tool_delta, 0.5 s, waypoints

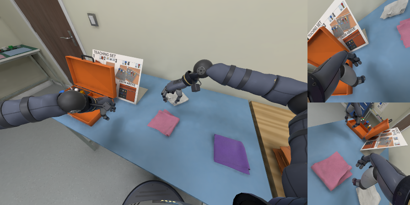R 96 400 405, 0 100 0, -96 0 29, 39, tips 15 20 124, 24 74 125, 6 74 125, -10 41 66, -22 40 59. L -230 430 333, 0 100 0, -16 0 -99, 39, tips 15 -20 124, 24 -74 126, 6 -74 126, -10 -40 66, -22 -39 59. Base. Head -3 46. Camera 532, 0 72 70, 100 0 0

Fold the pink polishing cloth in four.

R501498500499500501499t500500500i500500500m500500500r500500500l501500499 L501500499500501501499t500500500i500500500m500500500r500500500l501500500 B510499345
